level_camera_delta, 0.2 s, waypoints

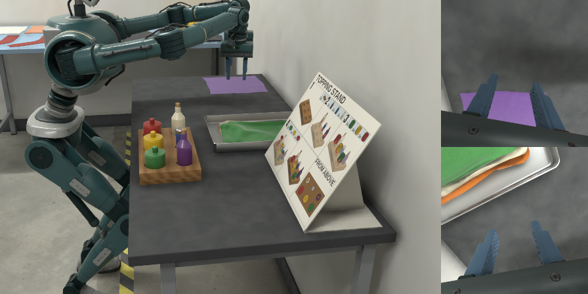R 59 483 1674, 0 100 1, -100 -1 7, 45. L 71 483 1872, -1 100 0, -100 -1 7, 45. Base. Camera 1448, 0 41 91, 100 -1 0

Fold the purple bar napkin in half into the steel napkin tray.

R500500500500500500500 L500500500500502499500 B499507504
